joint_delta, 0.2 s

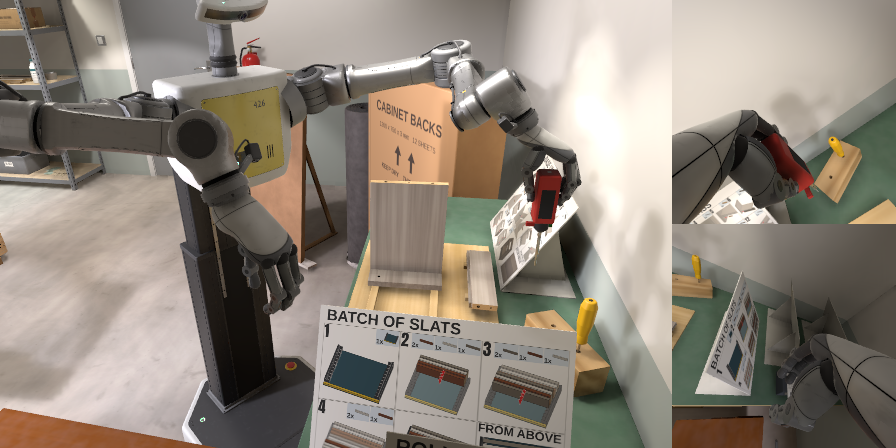R joints 92 79 -85 114 84 -61 50, 649 -293 1109, -17 0 -99, 97 17 -17, 39, tips 14 23 134, 24 79 135, 7 78 135, -12 79 131. L joints 88 63 -84 97 62 -79 94, 765 308 1105, 3 -3 -100, -82 -57 -1, 35, tips 14 -24 134, 25 -75 135, 7 -75 135, -11 -65 130. Torso joints 858. Base. Camera 1162 -593 1509, -68 58 -45, 66 75 -3

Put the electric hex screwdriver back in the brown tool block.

R501501500500501500499501t500500500i500501500m500500500r500500500 L482424480398480464588485t500449477i496535485m499518494r501500500 T499 B500500500
